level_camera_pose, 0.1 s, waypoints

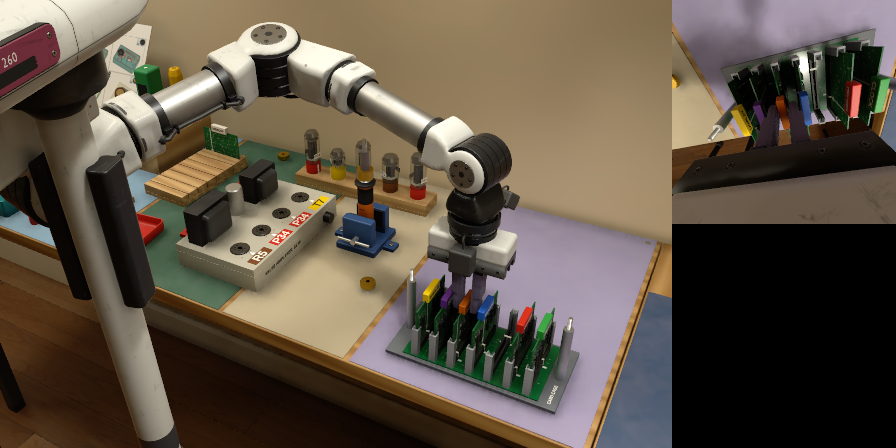R 162 656 780, 0 100 0, 86 0 -50, 15. Base. Camera 751, -2 55 83, 100 4 0
R541664445500600500586500450015 B500500500

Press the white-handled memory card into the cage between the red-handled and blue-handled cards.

R541663445500600500586500449013 B499500500
